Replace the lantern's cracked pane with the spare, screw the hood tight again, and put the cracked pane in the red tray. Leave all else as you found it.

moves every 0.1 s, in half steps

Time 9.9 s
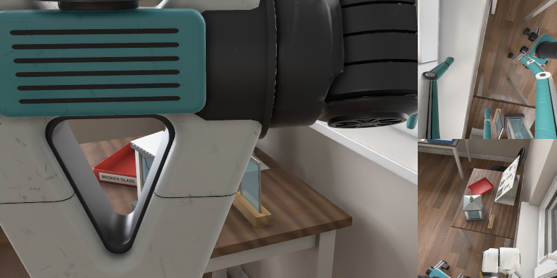C520 R605572444500600500400500493175t500404700i583548700m417548700e626511355

R497496499
R497488499t500506500i495497500m505497500
R497472499t500512500i490494500m510494500
R497452497t500512500i490494500m510494500
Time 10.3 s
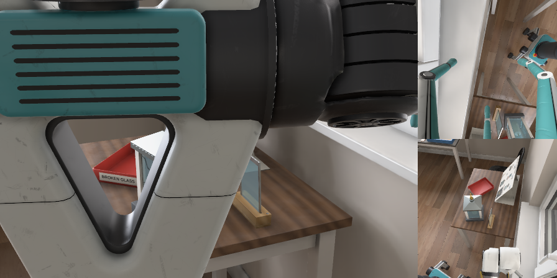C520 R605569444500600500400500493160t500414700i575543700m425543700e626511355

R497434497t500511500i491495500m509495500
R497428497t500511500i490495500m510495500
R497432499t500511500i491495500m509495500
R497452497t500511500i491495500m509495500
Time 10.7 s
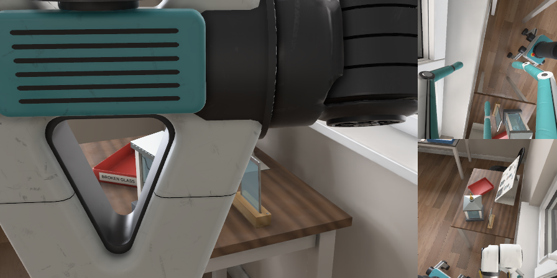C520 R605559444500600500400500493132t500429700i563536700m437536700e626512358

R497472497t500511500i491494500m509494500
R499486496t500511500i491494500m509494500
Rt500511500i490494500m510494500
Rt500511500i490495500m510495500
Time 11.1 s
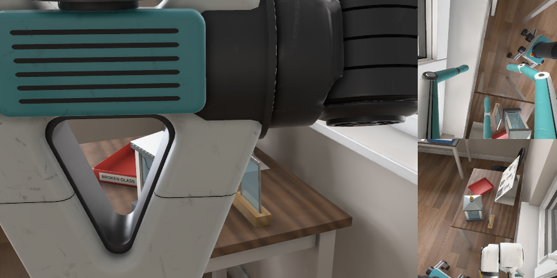C520 R605557443500600500400500493102t500444700i551529700m450529700e626513359

Rt500511500i490495500m510495500
Rt500512500i490494500m510494500
Rt500512500i490494500m510494500
R495496497t500511500i490494500m510494500
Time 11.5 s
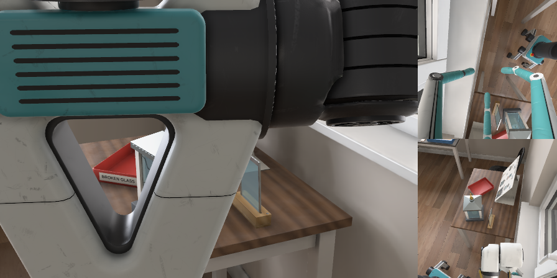C520 R605557443500600500400500493072t500460700i538522700m462522700e626513359

Rt500505500i496497500m504497500
R494494495t500503500i495497500m505497500
Rt500505499i495497499m505497499
R497496497t500514497i484491496m516491496
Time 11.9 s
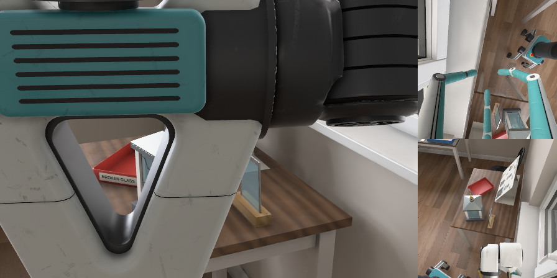C520 R604556443500600500400500493055t500467699i530517699m470517699e626513359

Rt500502499i496498499m504498499
Rt500495501i504502501m496502501
Rt500492502
hold
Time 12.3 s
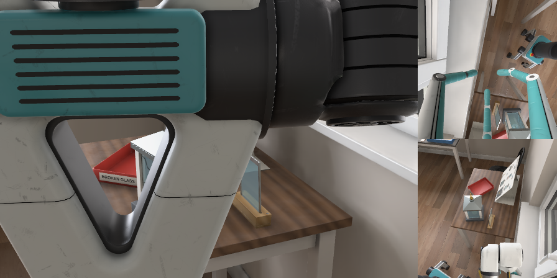C520 R604556443500600500400500493056t500465700i530517699m470517699e626513359

B503506502
B508517505
B514528508
B518538511
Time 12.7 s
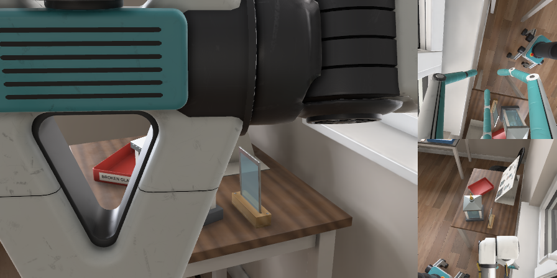C520 R598557447499600500400499491057t500465700i531517699m470517699e619513364

B522547514
B525553516
B528557517
B529559517
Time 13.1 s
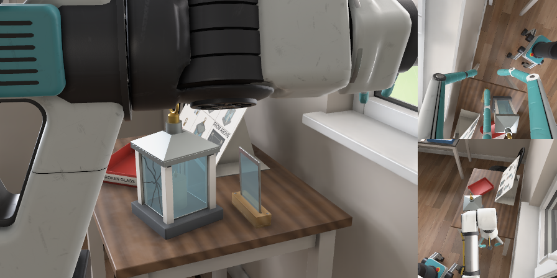C520 R564556463500600500401500486057t500465700i531517699m469517699e595513379

B529558517
B527556517
B525552516
B522546514
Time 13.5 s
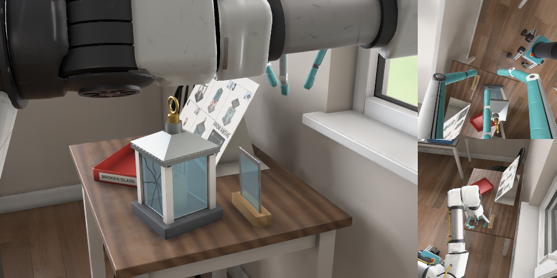C520 R534556477500600500402500481057t500465700i531517699m469517699e568513394

B519537512
B514528509
B508517505
B504508503
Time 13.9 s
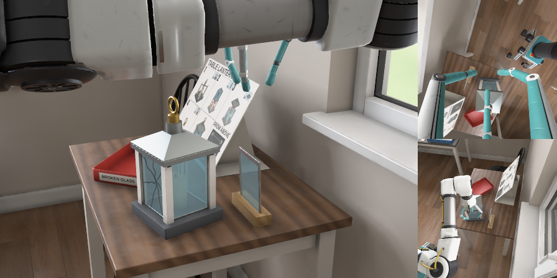C520 R520556482500600500402500479057t500465700i531517699m469517699e553512401

B509506505
B521511511
B534519517
B543526523
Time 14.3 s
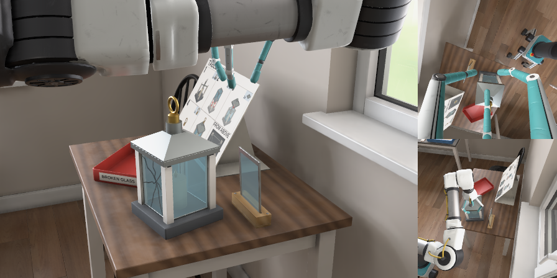C520 R510557496499600500403499476057t500465700i531517699m469517699e546512413

B549530526
B550529526
B546526524
B538520521
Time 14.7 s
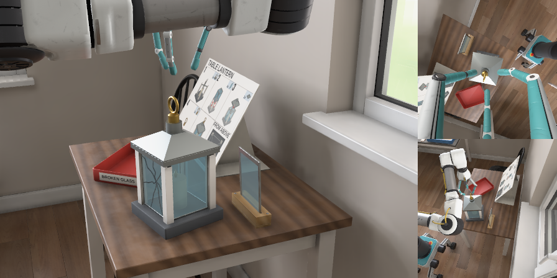C520 R480556519501600500405500468057t500465700i531517699m469517699e525513440

B527513515
B513506507
hold
hold
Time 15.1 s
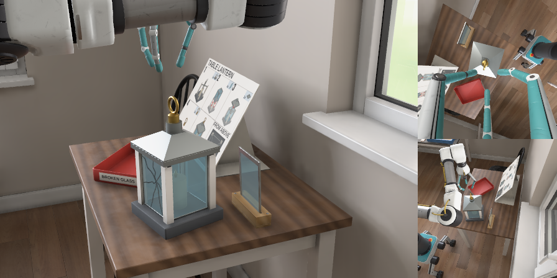C520 R476556525500600500406500466057t500465700i531517699m469517699e518512449

hold
hold
hold
hold
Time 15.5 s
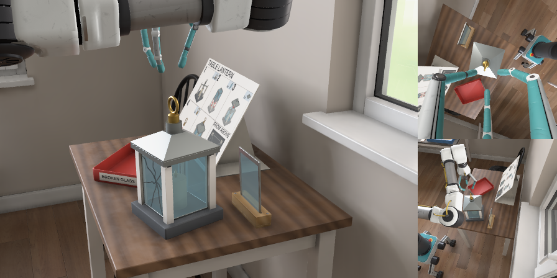C520 R476556525500600500406500467057t500465700i531517699m469517699e518512449

hold
hold
hold
hold
R501498496500524500500
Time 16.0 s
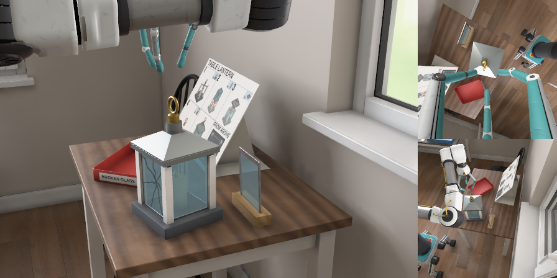C520 R475556525500600500406500467057t500465700i531517699m469517699e518513449

R505500494500550500500
R509502495500580500500
R509504495500600500500
R509504495500612500500
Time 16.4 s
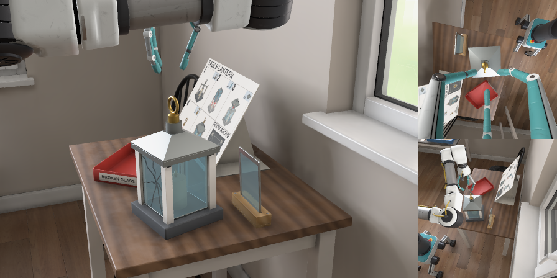C520 R477557525500600500400500503057t500465700i531517699m469517699e519512448

R507502496500618500500
R506502494500620500500
R506502494502620499500
R506502494500620500500
